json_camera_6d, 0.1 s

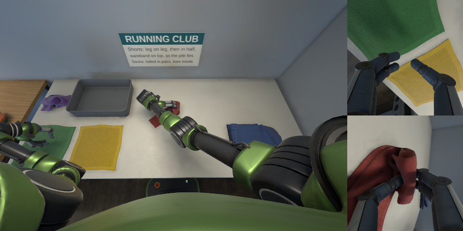R 8 -54 921, 89 5 44, 41 -51 -76, 5, tips 0 -9 141, 12 13 146, -12 13 146. L -671 128 717, -1 48 88, 61 -69 38, 20, tips 0 19 145, 12 -18 147, -12 -18 147. Base. Camera 1619, 0 -48 -88
{"right": {"position": [0.008, -0.054, 0.921], "rotation": [-0.188, -0.858, 0.478, 0.406, -0.511, -0.758], "gripper": 0.005, "thumb": [0.000, -0.009, 0.141], "index": [0.012, 0.013, 0.146], "middle": [-0.012, 0.013, 0.146]}, "left": {"position": [-0.671, 0.128, 0.717], "rotation": [-0.793, -0.537, 0.289, 0.610, -0.694, 0.384], "gripper": 0.020, "thumb": [0.000, 0.019, 0.145], "index": [0.012, -0.018, 0.147], "middle": [-0.012, -0.018, 0.147]}, "base": [0.000, 0.000, 0.000]}

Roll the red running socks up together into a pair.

{"right": {"position": [0.004, -0.050, 0.925], "rotation": [-0.213, -0.855, 0.473, 0.338, -0.519, -0.785], "gripper": 0.000, "thumb": [0.000, 0.014, 0.128], "index": [0.012, -0.010, 0.134], "middle": [-0.012, -0.009, 0.134]}, "left": {"position": [-0.671, 0.128, 0.716], "rotation": [-0.793, -0.536, 0.289, 0.610, -0.694, 0.384], "gripper": 0.020, "thumb": [0.000, 0.019, 0.145], "index": [0.012, -0.017, 0.147], "middle": [-0.012, -0.018, 0.147]}, "base": [0.000, 0.000, 0.000]}
